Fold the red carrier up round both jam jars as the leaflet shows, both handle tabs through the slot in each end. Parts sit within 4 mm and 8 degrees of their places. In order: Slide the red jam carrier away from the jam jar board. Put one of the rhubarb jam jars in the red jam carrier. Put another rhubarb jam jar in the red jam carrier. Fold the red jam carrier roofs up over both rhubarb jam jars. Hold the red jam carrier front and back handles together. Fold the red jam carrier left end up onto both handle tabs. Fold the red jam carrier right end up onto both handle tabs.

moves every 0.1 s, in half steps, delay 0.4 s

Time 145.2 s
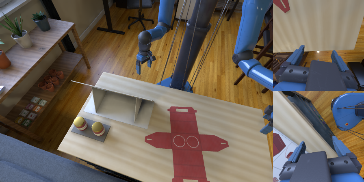C556 R512689422500599485573510568094e549656496 L666689320502599485561511579094e650648405

hold
L483502495501496502500
L455508489502492507500
L432514483504486514500
L417516478507480519500
L409516476510476522500
L407516477512472522500
L407516477514472525500
L407516477514472525500
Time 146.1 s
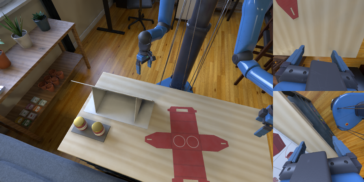C556 R512689422500599485573510568094e549656496 L652692316494599488551513585094e647647401

L409514476514472523500
L409514476517474521500
L415514478515476519500
L421514479512480516500
L437516486507486510500
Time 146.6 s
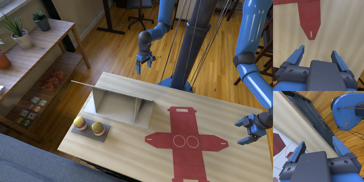C556 R512689422500599485573510568094e549656496 L626697309475597497524509597094e642641391

L457520492505492506500
L478518496503496503500
L492506498
hold
hold
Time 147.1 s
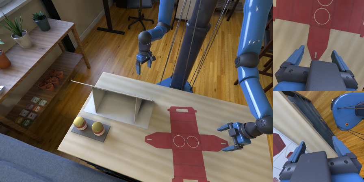C556 R512689422500599485573510568094e549656496 L607702305464593503508500600094e637633382

L500502500
L492518498498502501500
L484532497
L484532497
L488526499
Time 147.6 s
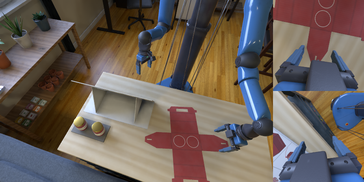C556 R512689422500599485573510568094e549656496 L606703304463593503507499600094e636632381

L494518500
L498510501
L498506501500500500491
hold
hold
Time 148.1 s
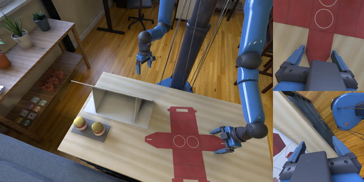C556 R512689422500599485573510568094e549656496 L603710304462593503508500600094e634629377

hold
L499506502
hold
L499506502498500501495
hold
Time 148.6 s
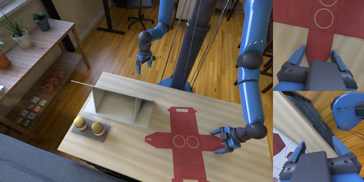C556 R512689422500599485573510568094e549656496 L603710304463593503508500600089e634628376

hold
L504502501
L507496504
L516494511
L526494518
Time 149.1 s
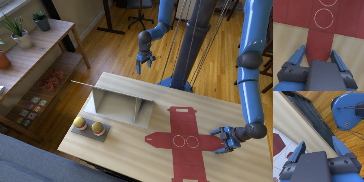C556 R512689422500599485573510568094e549656496 L603710304462593503508500600089e634628377

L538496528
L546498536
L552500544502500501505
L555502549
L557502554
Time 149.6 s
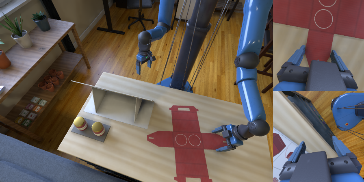C556 R512689422500599485573510568094e549656496 L608709308462593502508501600090e637635384

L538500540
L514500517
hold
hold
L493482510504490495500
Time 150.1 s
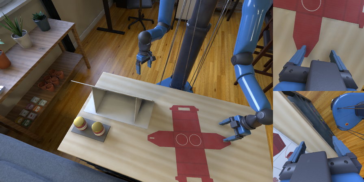C556 R512689422500599485573510568094e549656496 L622709320462592502508501600085e643645398

L485466523507476490482
L470472539509460484500
L460486553508448479500
L454494558506438479500
L455496554501434482500
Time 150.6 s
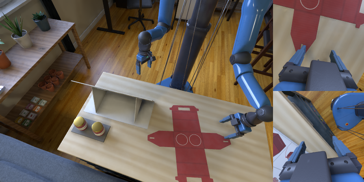C556 R512689421500599485573510568094e549656496 L620706323465594502499498600085e642647402

L459496549496432484500
L461496547493432490500
L459496547488432497500
L459494547485434502500
L457494548482436505500
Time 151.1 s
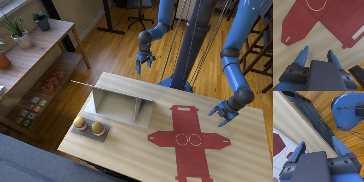C556 R512689422500599485573510568094e549656496 L609703337485598490444500583067e637653420

L457494548481440509500
L457494548481446515500
L458496544483454516500
L466506532486468513500
L477514516491480510500
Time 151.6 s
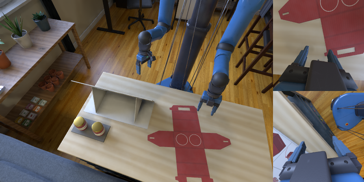C556 R512689422500599485573510568094e549656496 L598702348496596471408508539067e638656433

L488512507496490505500
hold
hold
L500500500
L500502500
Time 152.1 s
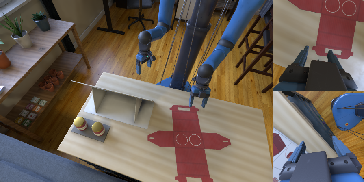C556 R512689422500599485573510568094e549656496 L589703357498591458400501507067e643656442

L498516491499500502500
L496528484
L496530484
L498526487
L500516492
L501508496
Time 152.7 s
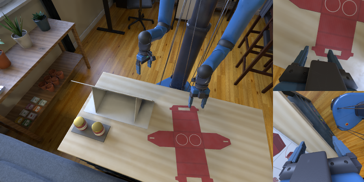C556 R512689422500599485573510568094e549656496 L589706356497591458400500507067e642656441

hold
hold
hold
L501506498502500501484
hold
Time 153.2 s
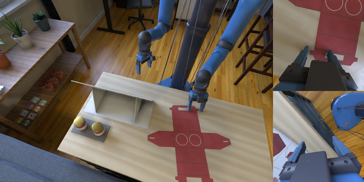C556 R512689422500599485573510568094e549656496 L589710354497590458400500507067e641656440

hold
hold
hold
L499506498
hold
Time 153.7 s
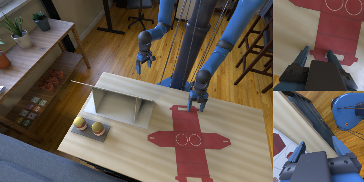C556 R512689422500599485573510568094e549656496 L589710354497591458400500506066e641656440

L498506499499500502496
L500506500
hold
hold
L500496500
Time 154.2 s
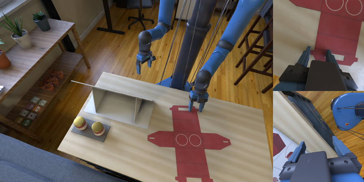C556 R512689422500599485573510568094e549656496 L589710353497591458400500506054e641656440

L501486502
L512480510
L525484520
L535490531
L539496536
L546498542
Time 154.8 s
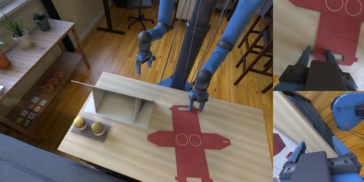C556 R512689422500599485573510568094e549656496 L589708353497591458400499506054e642656441

L549500547
L550500552
L550500558
L549502562
L546502563
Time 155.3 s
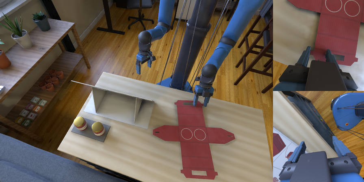C556 R512689422500599485573510568094e549656496 L600706363496591458400499507054e651655453

L544504563
L542506562
L537508561
L531508557
L525510549
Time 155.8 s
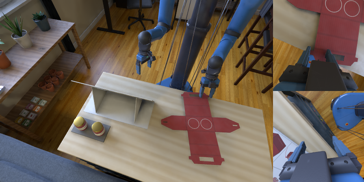C556 R512689422500599485573510568094e549656496 L613707380497591458400499506054e664649470

L520510539500500500514
L512508522
hold
L500502500
hold
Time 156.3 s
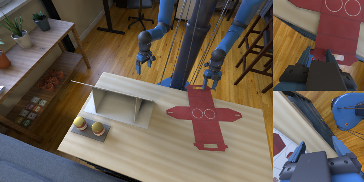C556 R512689422500599485573510568094e549656496 L622709395497591458400499506054e676641480

hold
hold
hold
L500494500
L498474499
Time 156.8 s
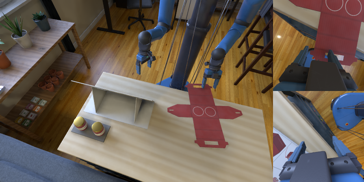C556 R512689422500599485573510568094e549656496 L622710397497591458400499506068e676641480

L495454496
L479436486498502499500
L460428472496502501500
L443434459493502502500
L431440449491502502500
L428444448489502501500
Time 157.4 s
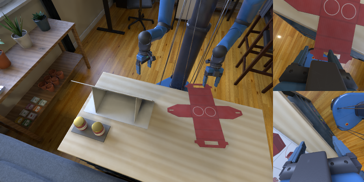C556 R512689422500599485573510568094e549656496 L620701395497590457400499507068e677641479

L425444449487504501526
L427442452487504501500
L426440454487504502500
L425438456487504502500
L427438456487504502500
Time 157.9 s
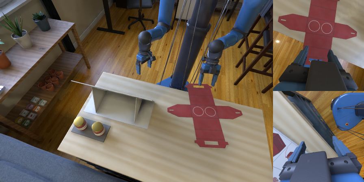C556 R512689422500599485573510568094e549656496 L602684382494586449400499510068e666651461

L427436456487504502500
L429434459487504502500
L429432463487504502500
L431428465487504502500
L432426468487504501500
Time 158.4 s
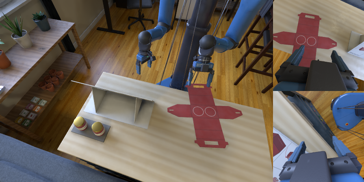C556 R512689422500599485573510568094e549656496 L582667370491579439401499513094e647656445

L433424472489504501500
L436422477489502501500
L443424481489502501500
L451434488493502502500
L464446494496502501500
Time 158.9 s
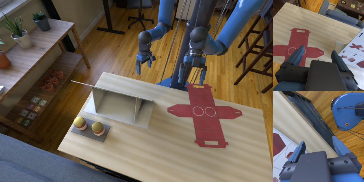C556 R512689422500599485573510568094e549656496 L565649361488572432401499517094e630655434

L482468499
hold
hold
hold
hold
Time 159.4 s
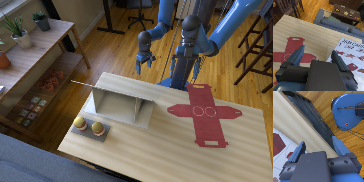C556 R512689422500599485573510568094e549656496 L552631357486567427402500518094e610648425

hold
B500498501
B500495502
B500491504
B500488506
B499484508
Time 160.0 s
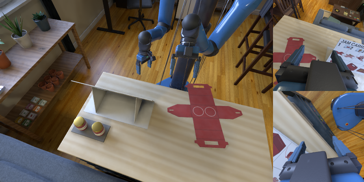C556 R512689422500599485573510568094e549656496 L552631357486567427402500518094e610649426

B499481510
B500478511
B500475512
B499471514
B499468516
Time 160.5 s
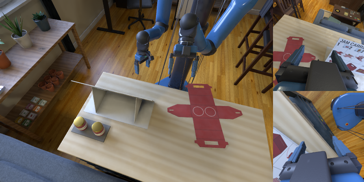C556 R508689423500599485571510570094e543656499 L549631359488567427401500516094e605649429

B500465518
B500462519
B500459520
B500457521
B500455523
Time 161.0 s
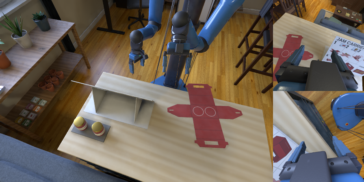C556 R498689425501599485567510573094e527656503 L543631364492567426401500511094e594649437

B499453524
B499451524
B500448525
B500446527
B500445527
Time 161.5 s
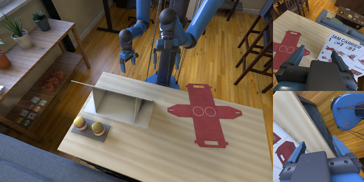C556 R482689427502599485561510579094e505656507 L532631370498567426400500503094e576649448

B500444528
B500443529
B500442529
B500442529
B500441530
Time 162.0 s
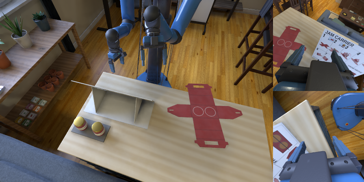C556 R462689429503599486553510584094e477656511 L517631377505567426400500493094e554649459

B499441529
B499440529
B500440530
B500440530
B500442529
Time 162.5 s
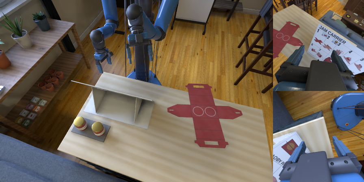C556 R441689428505599486543510590094e446656511 L502631382514567427402500481094e528649468

B500442529
B500443528
B500444527
B500446527
B500448527
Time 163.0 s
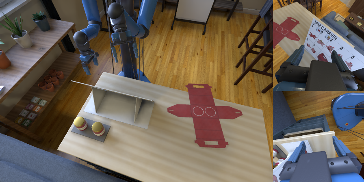C556 R421689425507599487533510594094e421656508 L486631386521567429404500471094e507649473

B499449526
B499451524
B500453523
B500455522
B500458521
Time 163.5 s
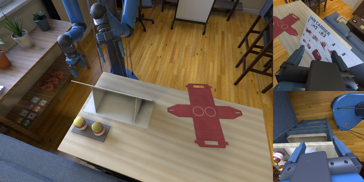C556 R399689419508599488522510597094e387656501 L468631388529567432408500460094e477649477

B500461520
B500463518
B499466517
B499469515
B499472514
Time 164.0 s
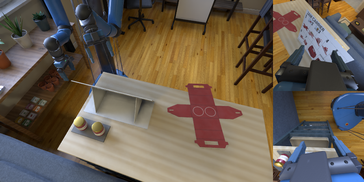C556 R384689413509599488514510598094e365656494 L455631388535567435412500453094e457649478

B500476512
B500479511
B500482509
B499485507
B500489505
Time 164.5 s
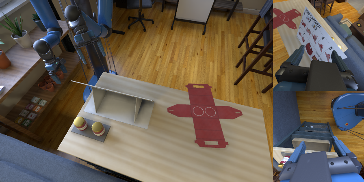C556 R374689409510599489509510599094e352656489 L447631388539567437415500448094e445649477

L501498502 B500493504
B500496502
B501497503
B505491509
B510481519
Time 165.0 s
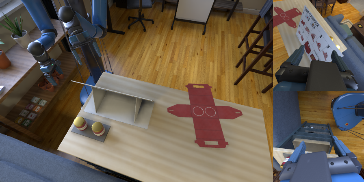C556 R368689406510599489505510599094e344656485 L442631387541567438416500445094e437649476

B515471529
B520463538
B524455545
B528450551
B531446556
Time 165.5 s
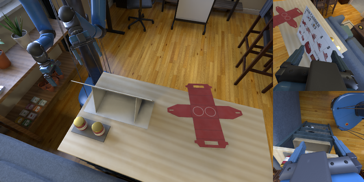C556 R369689401510599489501511599094e339656477 L444631386543567439419499441094e432649473

B532444558
B532444558
B531446557
B530448554
B527452549
